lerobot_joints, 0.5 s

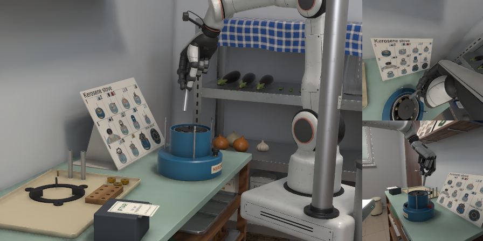R joints 9 -2 102 -12 61 1, 600 -34 296, -10 27 -96, 90 -38 -20, 3, tips 22 55 176, 34 79 178, 9 79 177, -14 61 79, -31 60 72. Torso joints 457. Base. Camera -789 1433 607, 68 -70 -21, -72 -70 2
{"j1.pos": 9.2, "j2.pos": -1.6, "j3.pos": 101.6, "j4.pos": -12.3, "j5.pos": 61.1, "j6.pos": 0.6, "grip.pos": 2, "thumb_x.pos": 21.8, "thumb_y.pos": 54.7, "thumb_z.pos": 175.8, "index_x.pos": 34.0, "index_y.pos": 78.8, "index_z.pos": 177.6, "middle_x.pos": 9.1, "middle_y.pos": 78.7, "middle_z.pos": 177.3, "ring_x.pos": -14.1, "ring_y.pos": 61.2, "ring_z.pos": 79.4, "little_x.pos": -31.3, "little_y.pos": 59.6, "little_z.pos": 72.5, "t1.pos": 457.3, "forward.pos": 0.0, "left.pos": 0.0, "turn_left.pos": 0.0}

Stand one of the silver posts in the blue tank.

{"j1.pos": 23.1, "j2.pos": -3.0, "j3.pos": 103.2, "j4.pos": -6.1, "j5.pos": 65.4, "j6.pos": -14.1, "grip.pos": 0, "thumb_x.pos": 22.7, "thumb_y.pos": 73.7, "thumb_z.pos": 168.8, "index_x.pos": 31.4, "index_y.pos": 69.8, "index_z.pos": 174.6, "middle_x.pos": 8.2, "middle_y.pos": 69.8, "middle_z.pos": 173.3, "ring_x.pos": -14.2, "ring_y.pos": 61.6, "ring_z.pos": 79.0, "little_x.pos": -30.8, "little_y.pos": 59.5, "little_z.pos": 72.5, "t1.pos": 457.3, "forward.pos": 0.1, "left.pos": -0.1, "turn_left.pos": 0.0}
